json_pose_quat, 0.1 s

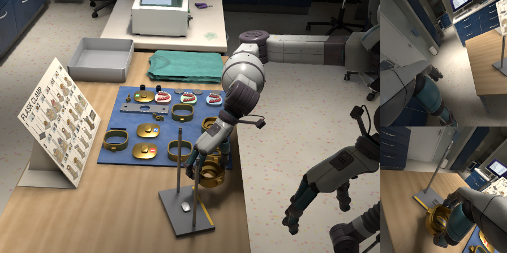R 673 70 98, 0 0 -100, 86 51 0, 80, tips 22 8 153, 34 108 155, 9 108 155. L 476 492 322, 1 0 -100, -92 -39 -1, 119, tips 22 14 152, 30 -130 154, 6 -130 154. Base. Camera 792 1243 1019, -4 -84 -54, -100 2 4
{"right": {"position": [0.673, 0.070, 0.098], "rotation": [0.000, 0.493, 0.870, 0.001], "gripper": 0.080, "thumb": [0.022, 0.008, 0.153], "index": [0.034, 0.108, 0.155], "middle": [0.009, 0.108, 0.155]}, "left": {"position": [0.476, 0.492, 0.322], "rotation": [0.002, -0.833, 0.553, -0.003], "gripper": 0.119, "thumb": [0.022, 0.014, 0.152], "index": [0.030, -0.130, 0.154], "middle": [0.006, -0.130, 0.154]}, "base": [0.000, 0.000, 0.000]}

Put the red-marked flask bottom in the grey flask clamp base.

{"right": {"position": [0.689, 0.109, 0.094], "rotation": [0.002, 0.537, 0.844, 0.001], "gripper": 0.065, "thumb": [0.023, 0.035, 0.151], "index": [0.033, 0.095, 0.155], "middle": [0.009, 0.097, 0.153]}, "left": {"position": [0.475, 0.491, 0.322], "rotation": [0.001, -0.833, 0.553, -0.004]}}
